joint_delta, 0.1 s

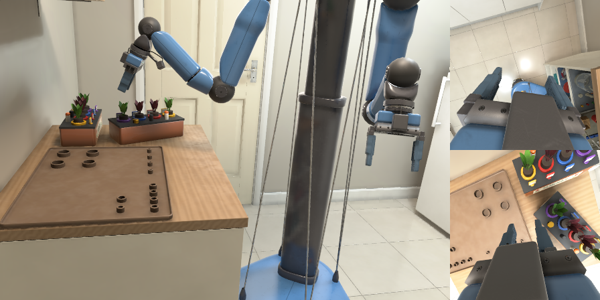R joints 66 12 122 1 -110 -1, 264 -632 233, 17 -37 -91, -90 -43 0, 42. L joints 10 -10 136 0 -104 0, 410 273 177, 37 7 -93, 17 -98 -1, 94. Torso joints 787. Base. Camera 1378 248 495, -87 -37 -33, -41 91 5

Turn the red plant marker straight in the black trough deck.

R494498509499491504500 B500500500
